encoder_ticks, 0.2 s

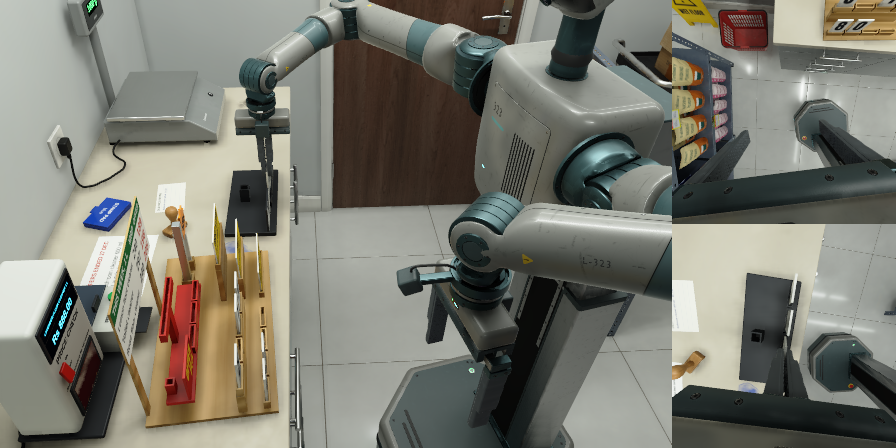R joints 86 72 -94 112 -94 83 -38, 512 -447 115, 0 0 -100, -98 21 0, 3. L joints -18 122 23 137 112 -70 55, 385 352 285, 0 0 -100, 0 -100 0, 128. Torso joints 820. Base. Camera 674 746 937, -22 -73 -64, -96 27 1
3023,2867,975,3318,977,2988,1618,3,1840,3432,2313,3612,3328,1255,2673,128,820,0,0,2048

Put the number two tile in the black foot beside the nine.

3015,2865,972,3317,970,2979,1618,0,1840,3432,2312,3612,3328,1255,2673,128,820,0,0,2048
